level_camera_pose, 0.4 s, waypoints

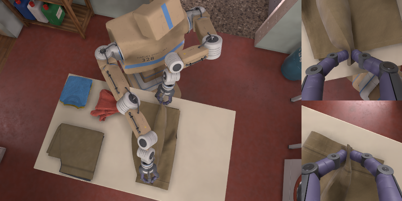R -2 1187 -117, 7 79 -62, -99 0 -11, 2, tips 0 -15 145, 0 4 145. L 70 1128 313, -14 94 -31, -92 0 40, 0, tips 0 6 144, 0 -11 146. Base. Camera 1263, 0 96 27, 100 0 0
R500797221507579438401500489002t500500500i500500500 L518782328486594469408500540000t500500500i500500500 B500500500

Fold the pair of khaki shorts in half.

R499797221507578438401500489000t500527485i500463472 L517782328486594469408500540000t500474483i500540472
